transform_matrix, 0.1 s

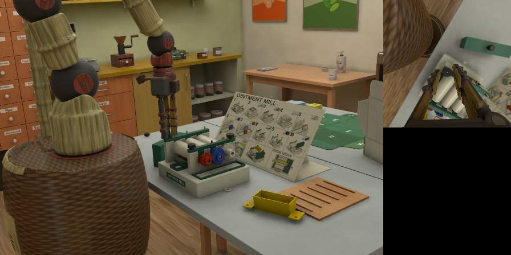R 313 43 873, 0 0 -100, 76 65 0, 34. Base. Camera -219 -1152 1254, 44 85 -28, 88 -47 -6
matrix: -0.653 0.757 -0.002 0.313 0.757 0.653 -0.001 0.043 0.001 -0.002 -1.000 0.873; gripper: 0.034
base: 0.000 0.000 0.000

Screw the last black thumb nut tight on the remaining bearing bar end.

matrix: -0.783 0.622 -0.003 0.314 0.622 0.783 -0.001 0.047 0.001 -0.003 -1.000 0.887
